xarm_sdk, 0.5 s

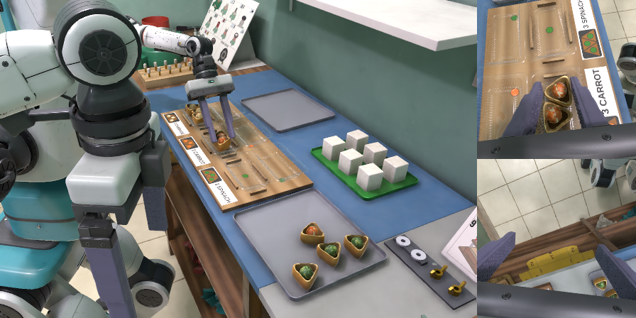R 342 -376 262, 0 0 -100, 0 100 0, 128. L 354 270 60, 30 -53 -80, -87 -49 0, 44. Base. Camera 485 -688 616, -8 83 -55, 100 8 -1
right.set_servo_cartesian([342.2, -375.6, 261.6, -180.0, 0.0, 179.9])
right.set_gripper_position(850)
left.set_servo_cartesian([354.4, 270.5, 59.6, 179.9, -37.3, -60.6])
left.set_gripper_position(295)
base.move(0.0, 0.0, 0.0)

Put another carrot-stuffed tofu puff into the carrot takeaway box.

right.set_servo_cartesian([342.2, -375.7, 261.6, -180.0, 0.0, 179.9])
left.set_servo_cartesian([354.5, 271.0, 54.3, 180.0, -37.4, -60.9])
left.set_gripper_position(289)
